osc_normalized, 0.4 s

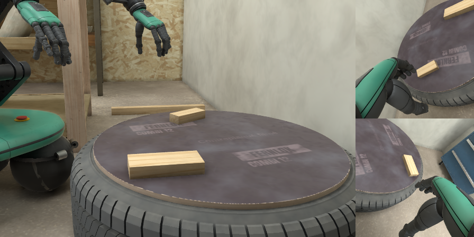R 355 64 489, -1 0 -100, 100 0 -1, 96, tips 15 -12 123, 21 106 124, 4 106 125, -13 107 122, -28 104 102. L 377 436 481, 1 9 -100, -100 9 0, 77, tips 15 -2 125, 21 -94 126, 4 -94 125, -12 -92 122, -28 -95 107. Camera 1096 -485 589, -53 80 -28, 83 55 2

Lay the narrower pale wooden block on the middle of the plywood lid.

[0.000, 0.000, 0.000, 0.000, 0.000, 0.000, -1.00, 0.000, 0.000, 0.000, 0.000, 0.000, 0.000, 0.000, 0.000, 0.000, 0.000, 0.000, 0.000, 0.000, 0.000, 0.000, 0.546, -0.070, 0.052, 0.162, -0.035, -0.154, -0.46, 0.000, 0.027, -0.006, 0.000, 0.001, -0.004, 0.000, 0.027, 0.000, 0.000, 0.007, 0.000, 0.000, 0.010, 0.003]
